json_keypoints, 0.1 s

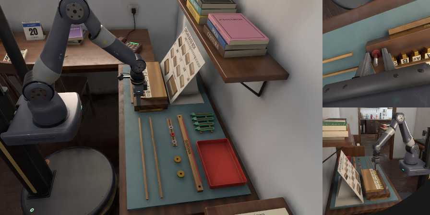R 470 79 69, 0 -1 -100, -1 100 -1, 29. Base. Camera 444 -788 830, 12 72 -68, 99 -13 4
{"arm": {"points": [470.3, 80.3, 189.4, 469.9, 54.7, 69.7, 469.6, 103.5, 69.2]}, "base": [0.0, 0.0, 0.000]}

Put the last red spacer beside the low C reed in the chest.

{"arm": {"points": [470.7, 79.8, 205.8, 470.2, 50.9, 86.0, 469.9, 106.7, 85.5]}, "base": [0.1, 0.1, 0.000]}
